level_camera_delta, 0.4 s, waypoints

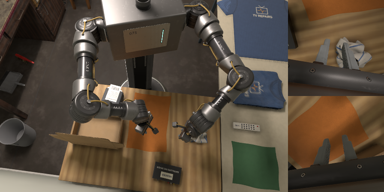R 21 1121 267, 15 98 -9, -49 0 -87, 28. L 218 1121 244, -15 98 9, 49 0 87, 28. Base. Camera 1295, 1 92 39, 100 -1 0

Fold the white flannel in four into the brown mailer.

R500500500500500500500 L500500500500501500500 B533503624
